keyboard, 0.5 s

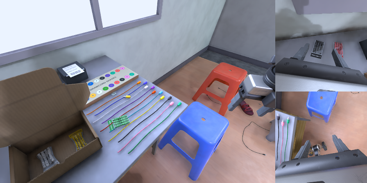R 343 313 253, 3 99 13, 97 0 -25, 74. L -629 372 417, -24 75 61, 93 0 37, 77. Base. Head 2 43. Camera 464, 0 68 73, 100 0 0

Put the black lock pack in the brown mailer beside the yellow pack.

L> a4 f7 w1
